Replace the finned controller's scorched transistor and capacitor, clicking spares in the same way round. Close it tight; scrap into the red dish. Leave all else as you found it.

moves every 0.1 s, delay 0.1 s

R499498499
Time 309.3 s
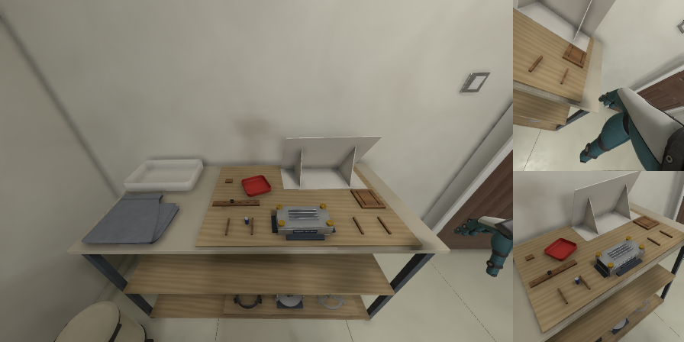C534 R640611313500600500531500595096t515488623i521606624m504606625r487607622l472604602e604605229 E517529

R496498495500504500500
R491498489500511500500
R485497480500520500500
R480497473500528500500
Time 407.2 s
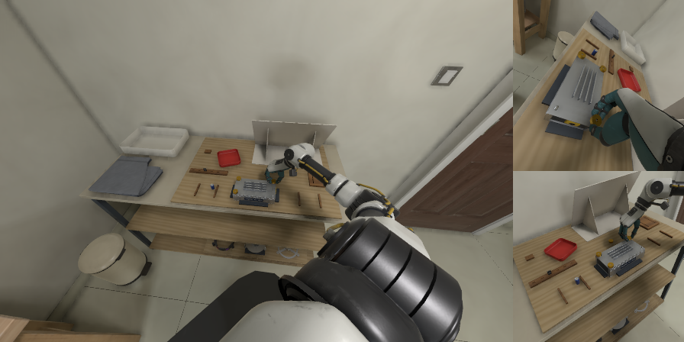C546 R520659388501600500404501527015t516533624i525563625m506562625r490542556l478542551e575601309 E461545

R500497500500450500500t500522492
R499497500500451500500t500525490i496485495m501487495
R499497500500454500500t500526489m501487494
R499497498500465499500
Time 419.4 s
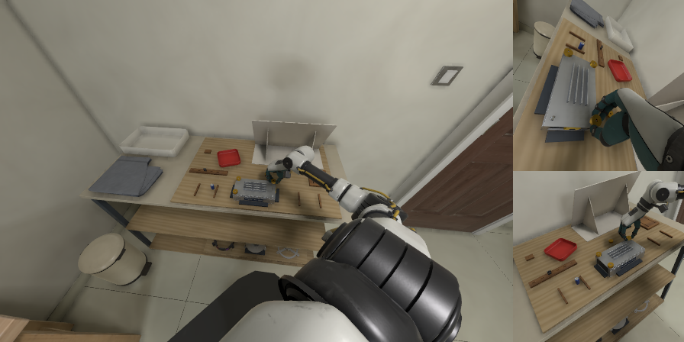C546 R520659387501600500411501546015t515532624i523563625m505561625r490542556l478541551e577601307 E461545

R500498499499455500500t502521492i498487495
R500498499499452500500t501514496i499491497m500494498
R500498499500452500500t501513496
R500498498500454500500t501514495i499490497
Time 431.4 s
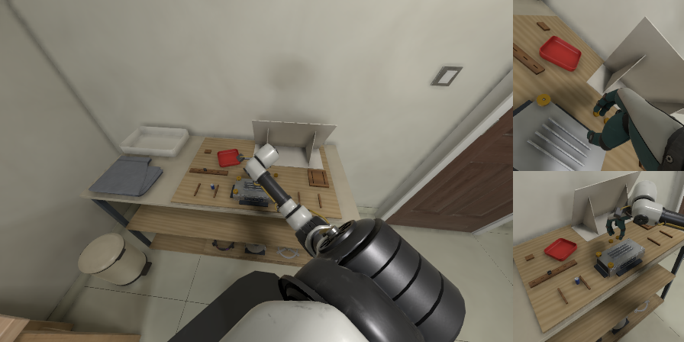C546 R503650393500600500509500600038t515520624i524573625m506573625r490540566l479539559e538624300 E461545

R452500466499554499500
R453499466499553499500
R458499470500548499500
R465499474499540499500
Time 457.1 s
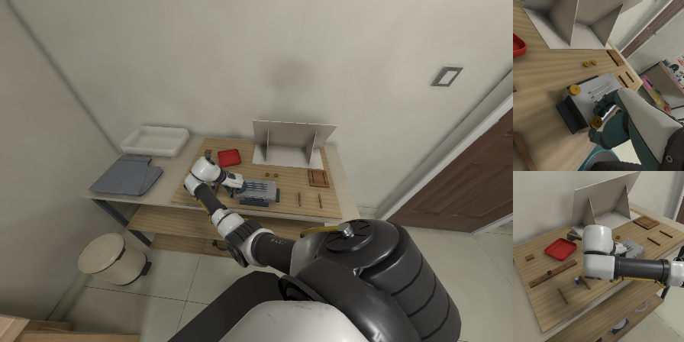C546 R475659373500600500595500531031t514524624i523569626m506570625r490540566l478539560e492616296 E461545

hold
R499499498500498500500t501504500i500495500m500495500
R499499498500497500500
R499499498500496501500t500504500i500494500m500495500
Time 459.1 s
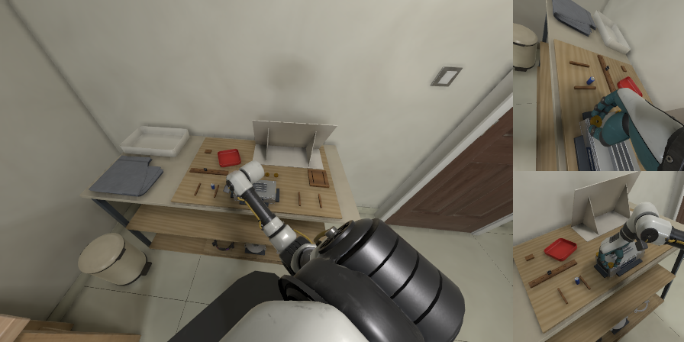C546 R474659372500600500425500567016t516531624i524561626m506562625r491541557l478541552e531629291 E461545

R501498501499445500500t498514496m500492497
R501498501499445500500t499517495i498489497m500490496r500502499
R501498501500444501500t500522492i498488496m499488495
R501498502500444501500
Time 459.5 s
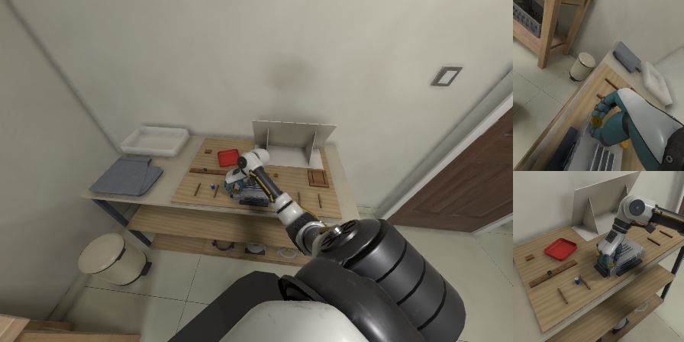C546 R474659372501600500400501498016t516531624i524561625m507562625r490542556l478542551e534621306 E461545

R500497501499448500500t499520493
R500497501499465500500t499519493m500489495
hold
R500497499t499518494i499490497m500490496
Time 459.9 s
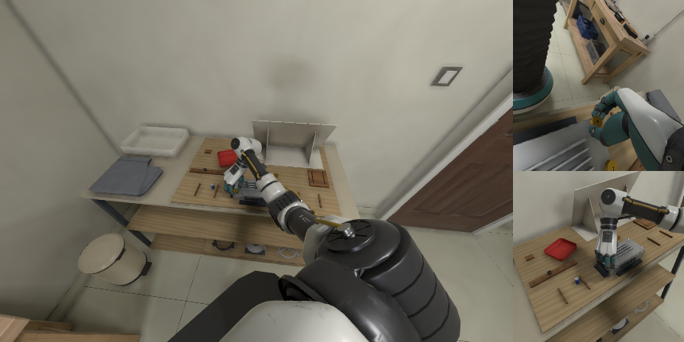C546 R474659373499600500423499436015t516531624i524560625m506562625r490543556l478542551e520611318 E461545

hold
Rt499517494i498491497
R500498499500501500500t500509498i499496499m500495498
R500498499500503500500t501500500i499500500m500499500
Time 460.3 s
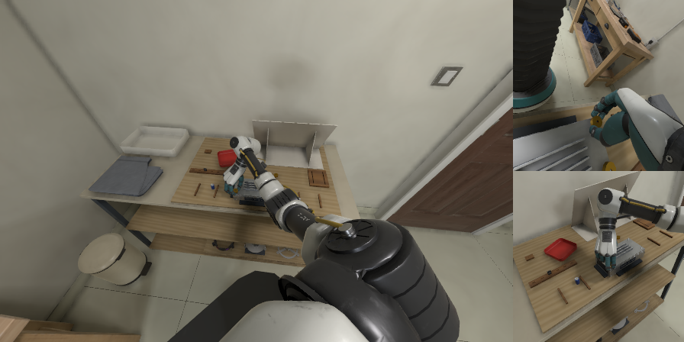C546 R474659373499600500425499434015t515531624i524560626m506562626r490543556l478542551e519611318 E461545

R500498499500516499500t501498500i500502500m500502500
R500498499500535499500t500497500i500504500m500504500
R501498499500550500500t500494499i500509499m500507499r500499502l500499501
R501498498500555500500t500495500i500509499m500506499r500497503l500500503
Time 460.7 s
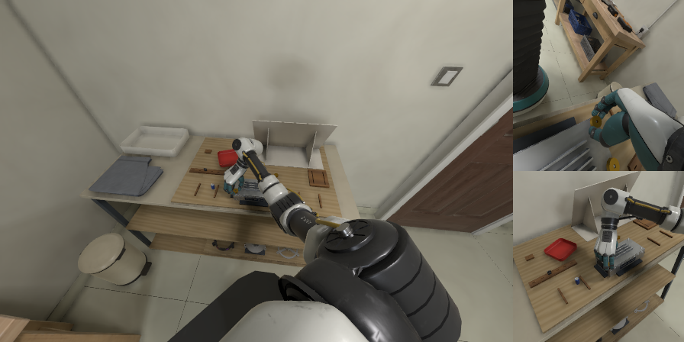C546 R474659373501600500412500453021t515528624i524563626m507565626r490543556l478542551e525614315 E461545

R500498497500557500500m500503500r500499505l500499503
R499499497501557500500t500500501i500501500r500499503l501497504
R498499497501557501500r500499506l501498505
R498499498501557500500r500499505
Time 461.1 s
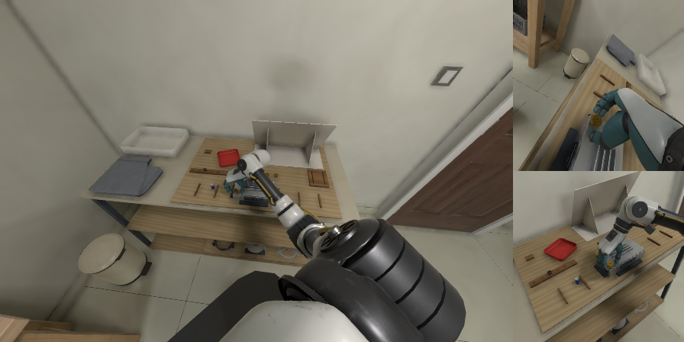C546 R474659373500600499407501537032t515523624i524571625m507570625r490541561l478539556e535627296 E461545

R499499499500557500500r500500504
R499499499500556499500l500500502
R499499499500556499500r500500501l500500501
R499499499500556499500
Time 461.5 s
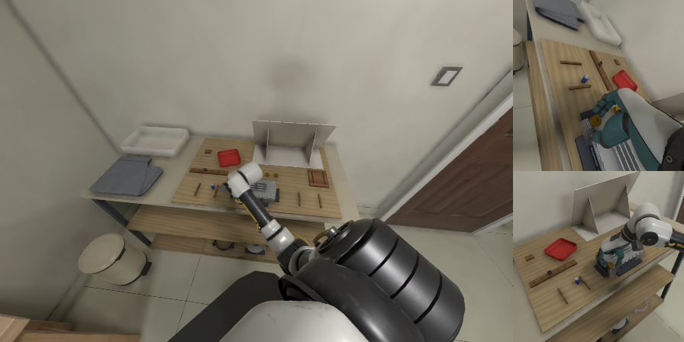C546 R474659373499600499459500591031t515524625i524570625m507570625r490540566l479539559e520631283 E461545

R499499499500557498500
R498499499500557498500
R498499499500557498500
R499499499500557498500
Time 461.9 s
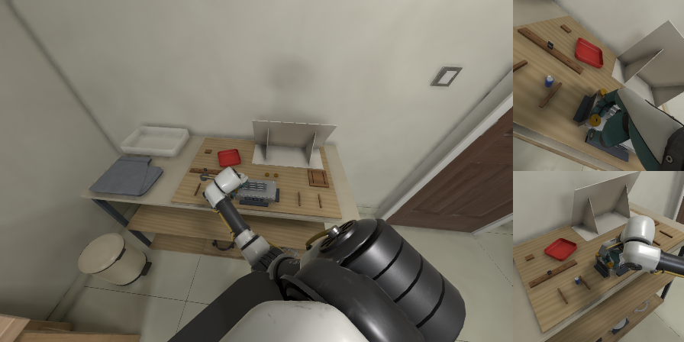C546 R474659373498600500535501594031t515524625i524570625m507570625r490540566l479539560e503628282 E461545

R499498499499557499500
R499498499499557499500
R499497499499546499500
R500497498500525498500
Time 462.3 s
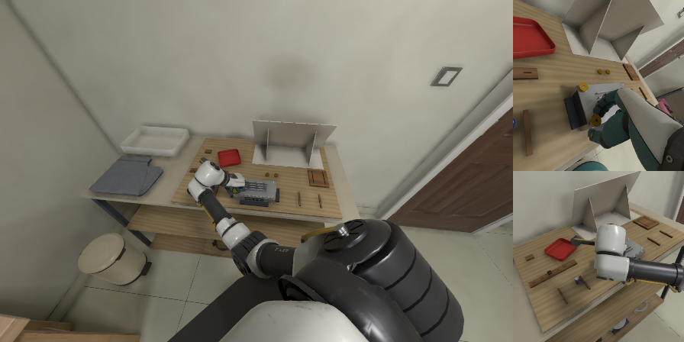C546 R474659373498600500586501551031t515524625i524570625m507570625r490540566l479539560e494620291 E461545

hold
hold
hold
R500499499499499500500t500506500i500495501m500495500
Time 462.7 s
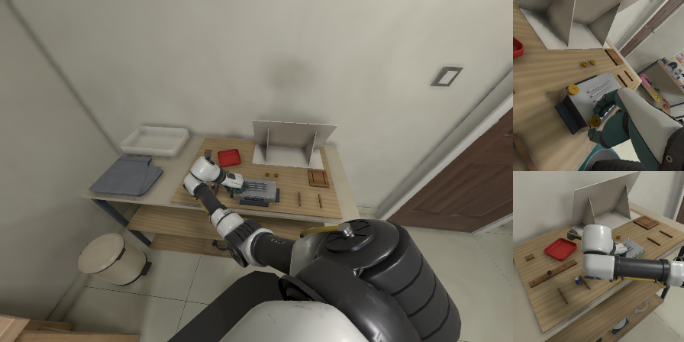C546 R474659372500600500595500530031t515524625i524570625m507570625r490540566l479539560e491617296 E461545

R500499500499498500500i500491501
R500499500500497500500t500506500i500495500m500494500
R500498499500496500500t500504500i500495500m500494500
R500498498500493500500t501513496i499493498m499495498r500500499l500500499
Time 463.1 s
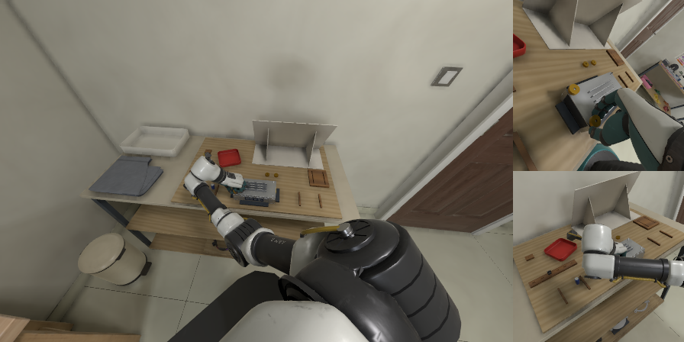C546 R474659373500600499594500533020t515529625i524564626m507564626r490540566l479539560e492617295 E461545

R500498498500487500500t502524490i498487495m499491495r500500497l501500497
R500499498500472501500t502526489i497486494m499490494
R500498498501457501500t502522491i497487495m500493496r500500497l501501497
R501497498501447501500t502527489i497483494m500489496r500500497l501501497
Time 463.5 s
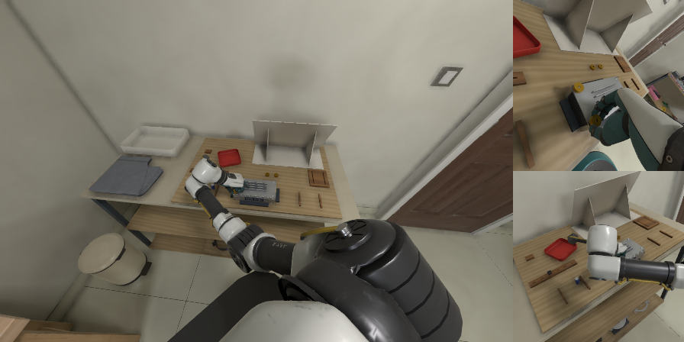C546 R474659372500600499586501550015t516532624i524563625m506561624r490540563l479539557e494620292 E461545

R501497498501445500500t503531487i497480493m500487495r500500497
R501497499501445500500r500500497l500500498
R501498499501445500500t502529487i497481493m500488494r500500497l500500498
R500498499501445501500t501525490i497484495m500490496l500500498
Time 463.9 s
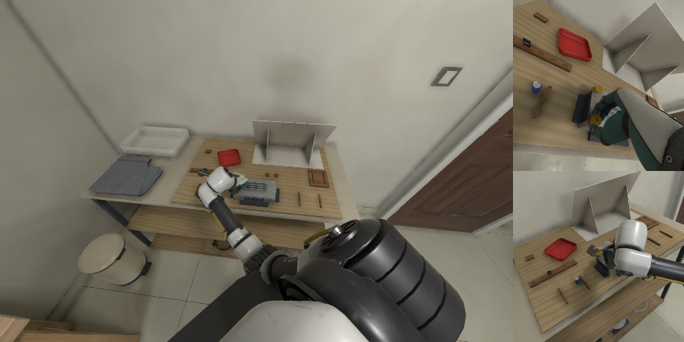C546 R474659373500600499530501596014t517533624i524563626m506561624r490540560l479540554e506629281 E461545

R500497499500445501500t500521493i497486496m500492497r500501498l500501498
R500497499500444501500t499518494i497488497m500494498
R500498499500445500500t499515495i497489496m500495497
R500498498500445501500t499511496i498491497m501496498r499501499l500501499
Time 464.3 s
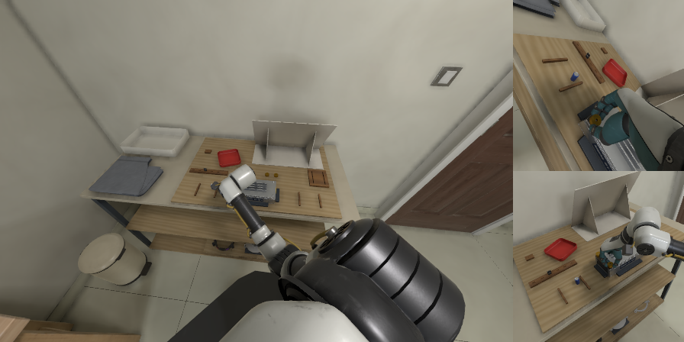C546 R475659373500600500447500585015t516533624i525563626m506562625r491541557l479541552e527631287 E461545

R500498498499445501500t499508498i498492498m501497499
R500498499499445501500t500510497i498490497m501495498r499501499
R500498499499445500500t502517495i498488496m500492497r500502499
R500498499499444501500m500493497
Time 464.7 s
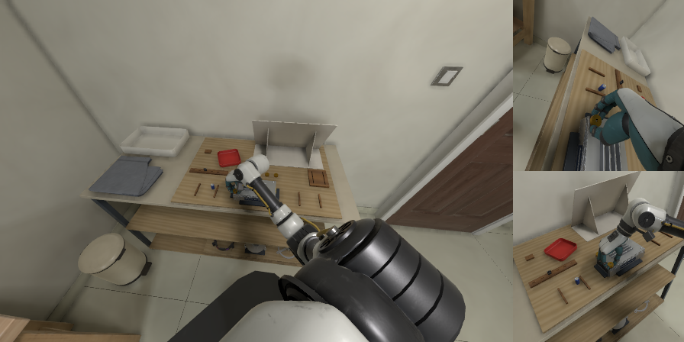C546 R474659373500600500406500535016t514532624i524563626m506563625r490542556l478542551e536625298 E461545

R500498499499445501500t502516495
R500497499499444501500i497490497
R500497499500448500500m500494498
R500497498500465500500
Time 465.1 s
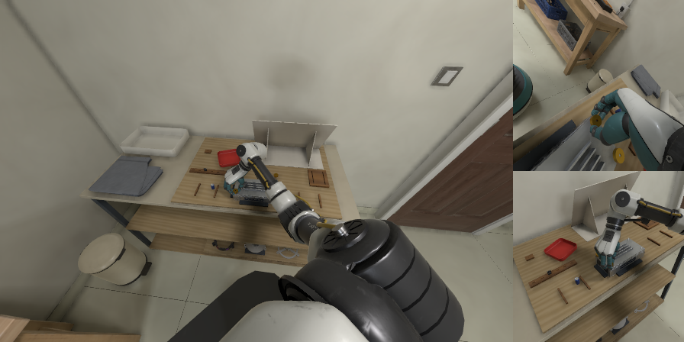C546 R474659373500600500408500461015t514532624i525562626m506562624r490543556l478542551e527616313 E461545

R500497498500485500500
Rt502515495
hold
hold
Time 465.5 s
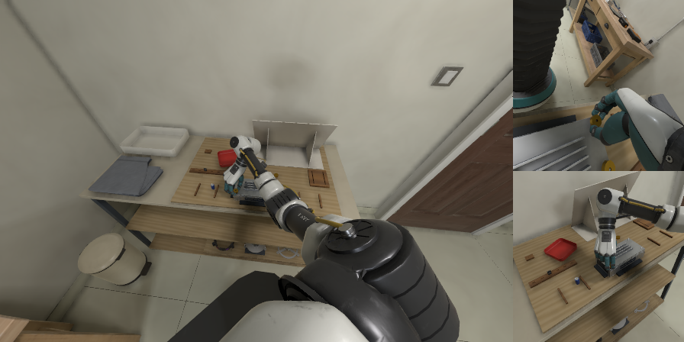C546 R475659373500600499424499434016t514532624i524563626m506562625r490543556l478542551e519610318 E461545

Rm500495498
R500497498500502500500t501507498i499495498m500497499
R500498498500504500500t500500501i500499500m500499500
R500498499500515500500t500498500i500502500m500502500
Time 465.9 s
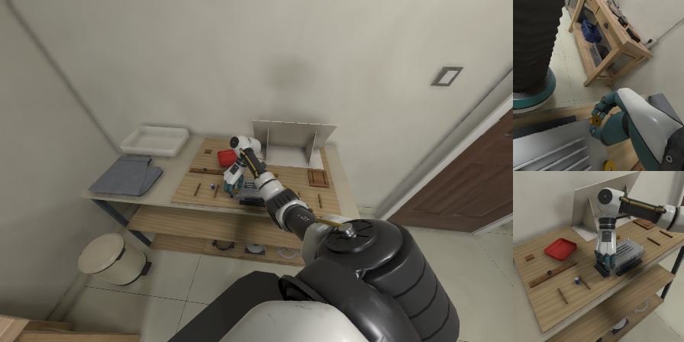C546 R474659372500600499423499436017t514531624i524563626m506562625r490543556l478542551e519611318 E461545

R501498499500534499500t500497500i500504500m500505500
R501498498500550500500t501494499i499508499m500508500r500499502l500499501
R501498497500557500500r500497503l500498505
R500498498501557500500i500503500m500503500r500499505l500499504
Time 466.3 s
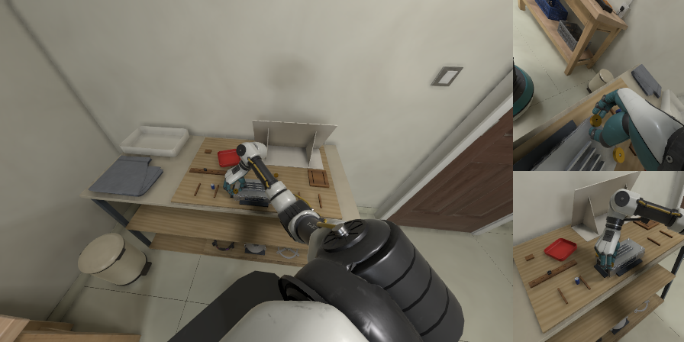C546 R475659372500600499401500489030t515525624i524570625m506570625r490542557l478540552e533620308 E461545

R498498498501557500500r500499503l501498504
R497498498501556500500i500499500r500499506l501499504
R498499499501557500500i500499500r500499505l501499504
R499499499501557500500r500500504
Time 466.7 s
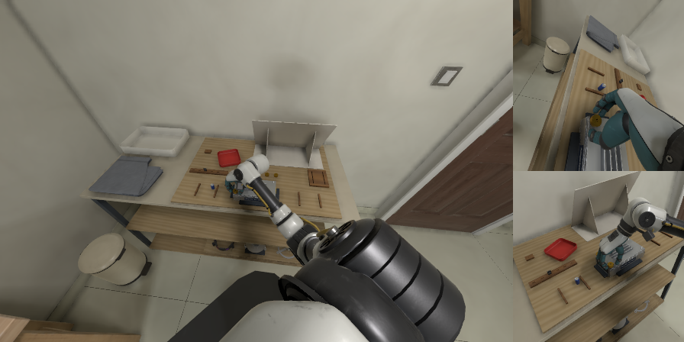C546 R474659372500600499416501554032t515524624i524570625m506570625r490540563l479539557e535627296 E461545

R499499499501558500500
R499498499501557499500
R499498499500556499500
R498498499500556499500
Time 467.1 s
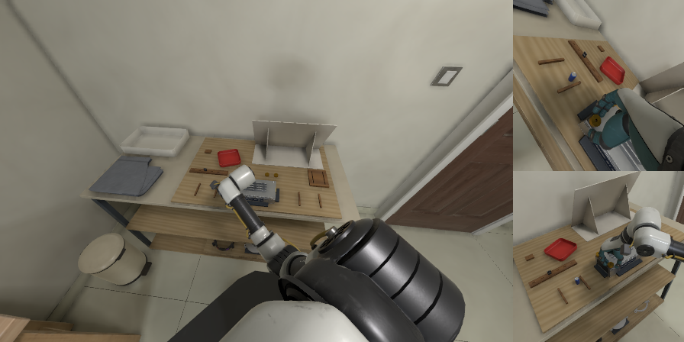C546 R475659373499600499479501598031t515524624i524570626m506570625r490540565l479539559e520631283 E461545

R498499500500557498500
R498499500500557498500
R499498500500557498500
R499497499500557499500
